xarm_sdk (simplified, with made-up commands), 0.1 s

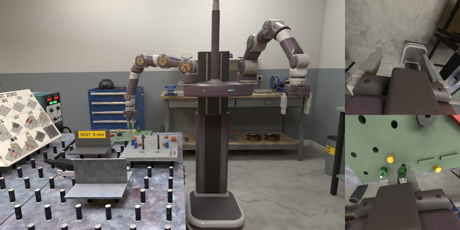R -83 -606 66, -1 -2 -100, 0 -100 2, 21. L 509 283 279, 0 0 -100, 0 -100 0, 94. Base. Camera 1580 -249 481, -98 -3 -19, -3 100 -2
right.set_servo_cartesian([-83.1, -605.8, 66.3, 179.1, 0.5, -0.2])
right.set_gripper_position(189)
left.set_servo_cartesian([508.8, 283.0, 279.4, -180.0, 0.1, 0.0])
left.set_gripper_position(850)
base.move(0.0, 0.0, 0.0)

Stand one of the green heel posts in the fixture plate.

right.set_servo_cartesian([-54.2, -597.3, 85.2, 179.3, 0.4, -0.2])
right.set_gripper_position(87)
left.set_servo_cartesian([509.0, 283.0, 279.3, -180.1, 0.1, 0.0])
